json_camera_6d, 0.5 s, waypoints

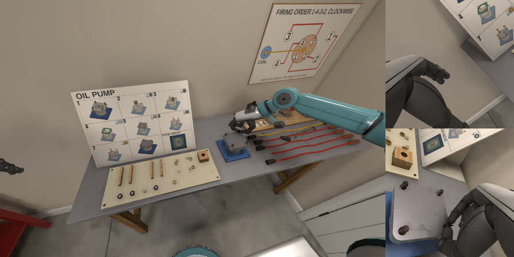R 208 17 583, 0 72 70, -90 -31 31, 2, tips 18 34 105, 18 58 108, 7 44 67. L -473 155 314, 0 71 70, 25 68 -69, 96, tips 15 12 123, 21 -106 124, 4 -106 125. Base. Head -14 44. Camera 481, 0 -71 -70
{"right": {"position": [0.208, 0.017, 0.583], "rotation": [-0.437, 0.627, -0.645, -0.900, -0.305, 0.312], "gripper": 0.002, "thumb": [0.018, 0.034, 0.105], "index": [0.018, 0.058, 0.108], "middle": [0.007, 0.044, 0.067]}, "left": {"position": [-0.473, 0.155, 0.314], "rotation": [0.969, -0.173, 0.176, 0.247, 0.679, -0.692], "gripper": 0.096, "thumb": [0.015, 0.012, 0.123], "index": [0.021, -0.106, 0.124], "middle": [0.004, -0.106, 0.125]}, "base": [0.000, 0.000, 0.000], "head": [-0.249, 0.775]}

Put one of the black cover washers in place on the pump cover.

{"right": {"position": [0.208, 0.019, 0.585], "rotation": [-0.437, 0.627, -0.645, -0.899, -0.306, 0.313], "gripper": 0.000, "thumb": [0.018, 0.036, 0.105], "index": [0.019, 0.056, 0.106], "middle": [0.007, 0.044, 0.066]}, "left": {"position": [-0.473, 0.154, 0.315], "rotation": [0.969, -0.173, 0.176, 0.247, 0.678, -0.692], "gripper": 0.096, "thumb": [0.015, 0.012, 0.123], "index": [0.021, -0.106, 0.124], "middle": [0.004, -0.106, 0.125]}, "base": [0.000, 0.000, 0.000], "head": [-0.248, 0.776]}
